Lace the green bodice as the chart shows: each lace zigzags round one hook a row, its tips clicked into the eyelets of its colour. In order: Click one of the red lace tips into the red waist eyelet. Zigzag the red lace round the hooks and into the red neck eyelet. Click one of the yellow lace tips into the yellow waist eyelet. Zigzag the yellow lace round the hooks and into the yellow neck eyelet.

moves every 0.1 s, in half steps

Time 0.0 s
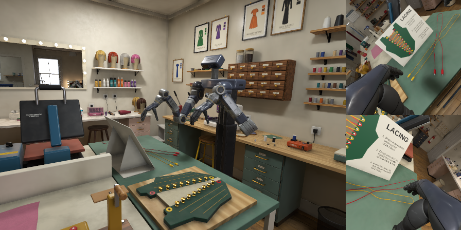C510 R456573621500600500405500468096t515488623i521606624m504606625r487607622l472604602e516578669 L544561551500600500595500532096t515512623i521394624m504394625r487393622l472396602e621566550

R502498504 L502498504
R502504504 L502504504
R500518502e500518500 L502516502e498518500
R500534502e498534500 L500532502e498534498
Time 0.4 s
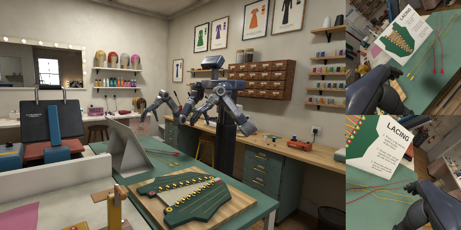C510 R456576621500600500405500468096t515488623i521606624m504606625r487607622l472604602e517579670 L544564551500600500595500532096t515512623i521394624m504394625r487393622l472396602e621568550

R500546502e500544500 L500546502e500546502
R500548502e502546502 L500548502e503548506
R502546504e502544502 L502544504e500546504
R502538504e500540500 L502540504e500542500
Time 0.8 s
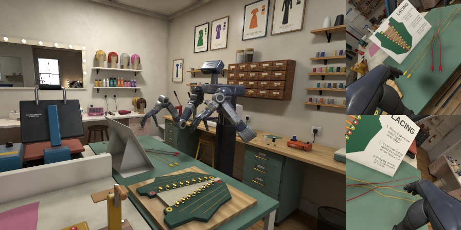C510 R456585621500600500405500468096t515488623i521606624m504606625r487607622l472604602e517589670 L543574551500600500595500532096t515512623i521394624m504394625r487393622l472396602e621578551

R502536504e498538498 L502536504e500538498
R502528502e496534496 L502526502e497530490
Re495520494 L500512502e495516488
hold
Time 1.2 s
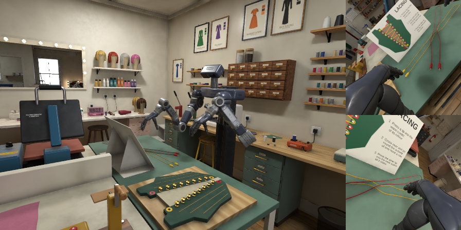C510 R456591621500600500405500468096t515488623i521606624m504606625r487607622l472604602e516596669 L543580551500600500595500532096t515512623i521394624m504394625r487393622l472396602e621585550

R500498504
hold
hold
hold
Ri499500500m500495500r500499500
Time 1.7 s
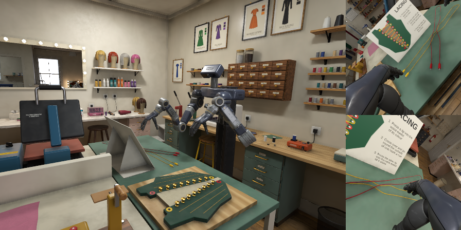C510 R456591621500600500405500468096t515488623i521606624m504606625r487607622l472604602e516596669 L543580551500600500595500532096t515512623i521394624m504394625r487393622l472396602e620585550

Ri497500500m500471496r500482501l500495503
Ri495500500m501446477r501452490l503467506
Ri495500500m502447460r502437461l507440489
Rm502468455r502455449l507442460
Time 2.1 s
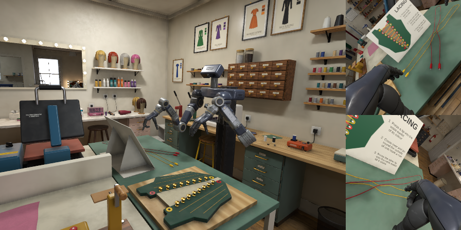C510 R456591621500600500405500468074t515488623i516605624m505549595r489547599l477556602e516596669 L543580551500600500595500532096t515512623i521394624m504394625r487393622l472396602e620585550

Rr501481459l502470454
Rm500499489r501498483l500494469
Rm500499496l501501489
Rr500501495l501500496
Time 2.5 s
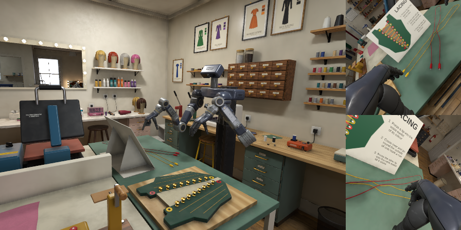C510 R456591621500600500405500468072t515488623i515605624m506544575r490540570l478539561e516596669 L543580551500600500595500532096t515512623i521394624m504394625r487393622l472396602e620585550

hold
Rr500500498 Li499500500m500507500r500502500
Rr500500499 Li497500500m500533494r500520501l501508504
Li495500500m501556473r501552487l503537506
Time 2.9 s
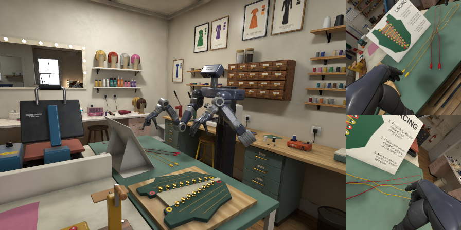C510 R456591621500600500405500468072t515488623i515605624m506543574r490540567l479539560e516596669 L543580551500600500595500532092t515512623i519394624m504415623r488406623l472400605e620585550

Li495500500m502551457r502563457l507561486
Lm502528460r502543447l506555457
Lm501508478r502515460l504527453
Lm501503491r501501486l501504471
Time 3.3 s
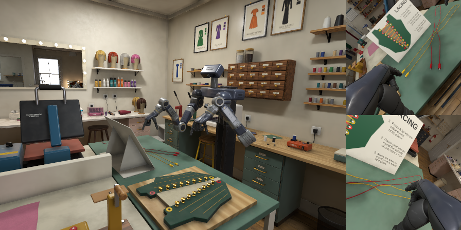C510 R456591621500600500405500468072t515488623i515605624m506543574r490540566l479539560e516596669 L543580551500600500595500532072t515512623i515395624m506456580r490460571l479463569e620585550

Lm500501495r500500498l500499493
Lm500500496r500500497l501499497
Lr500500498l500500498
Lr500500498
Lr500499499
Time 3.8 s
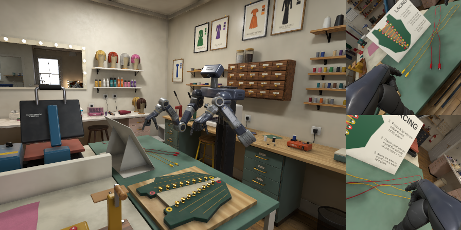C510 R456591621500600500405500468072t515488623i515605624m506543574r490540566l479539560e516596669 L543580551500600500595500532072t515512623i515395624m506456575r490460566l479461559e620585550

hold
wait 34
R510500517507486505500t500505502i500490502 L499502506495500512500
R515504533511472509500t500512501i500483498 L495506511490500527500e523552558
R517504537513468509500t500511501i500484497 L493508515487500535500
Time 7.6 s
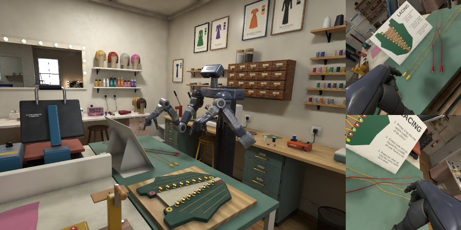C510 R457592624496600505409499458061t515493624i515595625m506543574r490540566l479539560e517598672 L542581552490599497594510532072t515512623i515395624m506456575r490459566l479461559e623590556

R517502533511472509500t500511499i500488489 L492510519488500539500
R512504527511476507500t500510494i501488484 L489512517488500539500
R510504523511478505500t500512487i501489487 L491508511489500529500
R508502519509482505500t500512484i501490493 L495506509492500521500
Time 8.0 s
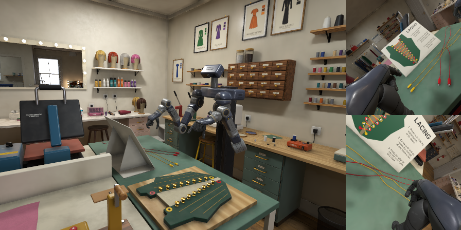C510 R459593631489599512419498441037t516509619i516577609m506543574r490540566l479539560e518601677 L539582554464593488588538530072t515512623i515395624m506456575r490459566l479461559e619609583

R510502517507486505500t501510488i501490499 L497506508495500516500
R510502517507486505500t501512493i500495500 L499506508495500516500
R510502517509484505500t501510497i500495500 L497506508495500516500
R508502519508484503500t501509499i500499500 L495504507493500517500
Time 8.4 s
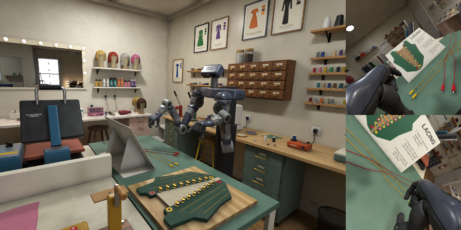C510 R461593634483597516427498432019t517522606i517569608m506543574r490540566l479539560e519603680 L538584555452586484582550528072t515512623i515395624m506456574r490459566l479461559e602618604

R508502519506486503500t500502499i501494498m500500499r500500499l500500499 L495502507493500517500e341500585
R510502519509484505500t500498500i500498500m500501500r501500500l501500500 L493504509494500519500
R512504523513480507500t500501500r501500500 L491508513492502523500e353452584
R514504525513478507500t501503501r500500501l500500501 L489510513490502525500e397446580
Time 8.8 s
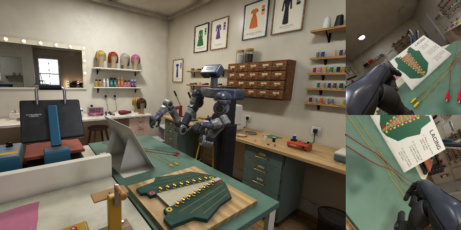C510 R462594639477595520437501423015t517525606i517566608m506544574r491540566l479539559e520605683 L535584556439577479573564525072t515512623i515395624m506456574r490459566l479461559e567612623

R514502525513478507500t500503500i500499500m500500501r499500500 L491512513492500525500e434448570
R514502527515476507500t501507497i502491496m500500499r499500498l500501499 L491510513492500527500
R520506538523466510500t500502499i500497499m500500501r500500499l500500499 L479512516488500539500
R525510550531454513500t500500501i500502501r500500501l501500500 L464516519482502550500e430422551
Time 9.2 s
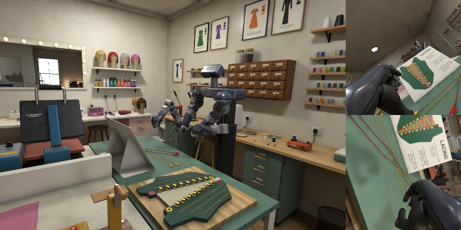C510 R465595645466590526454508412006t518531605i519561606m506544573r490540565l479539559e522607688 L531586559423558474555581519072t515512623i515395624m506456574r490459566l479461559e552599637

R527512558535450513500i499505502m500500501r500500501l500500501 L440506522487514537500e471458531
R530512560539450510500 L415490520493528517500e513504509
R529510558541448508500t500499500 L397480519498536502500
R527508556539450505500 L389476518499538494500
